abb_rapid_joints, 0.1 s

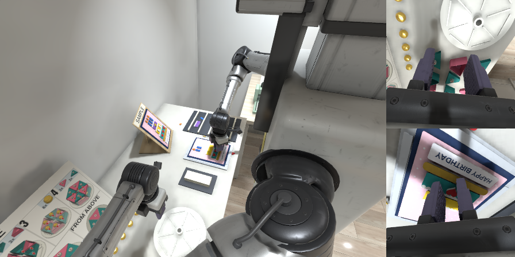R joints 72 57 -127 129 45 -60 -135, 277 -263 39, -1 0 -100, -68 73 1, 20. L joints 71 52 -92 133 69 -85 -4, 354 193 184, 0 0 -100, -100 -6 0, 44. Torso joints 587. Base. Camera 111 383 763, 32 -67 -67, -92 -40 -4
T_ROB_R: MoveAbsJ [72.4,56.8,-126.9,129.2,45.5,-60.2,-134.9], vmax, fine, tool0;
T_ROB_R: g_MoveTo 19.9;
T_ROB_L: MoveAbsJ [70.8,51.8,-92.4,133.0,69.3,-85.4,-4.2], vmax, fine, tool0;
T_ROB_L: g_MoveTo 44.4;
Set_torso [586.8];
Set_base [0.0,0.0,0.0];

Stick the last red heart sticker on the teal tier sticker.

T_ROB_R: MoveAbsJ [71.9,58.9,-125.3,131.5,52.1,-63.2,-126.7], vmax, fine, tool0;
T_ROB_R: g_MoveTo 31.0;
Set_base [-0.1,0.0,0.0];
